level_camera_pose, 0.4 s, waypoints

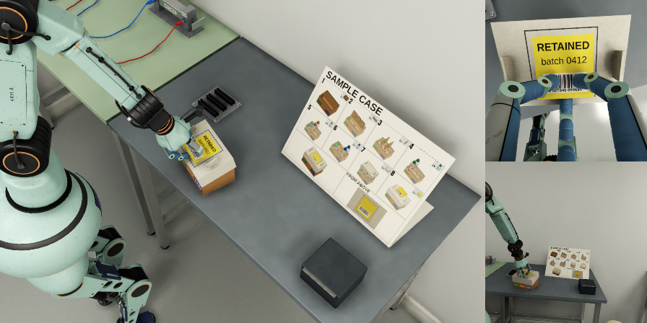R -153 1096 855, 36 91 19, -1 21 -98, 22, tips 0 -18 147, 16 9 147, -18 11 147. Base. Camera 1217, -1 80 60, 100 1 0
R462774464536591519499521402022t500500500i500500500m500500500 B500500500

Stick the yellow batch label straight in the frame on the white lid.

R464774465531593517500518402046t500492500i507505500m482510502
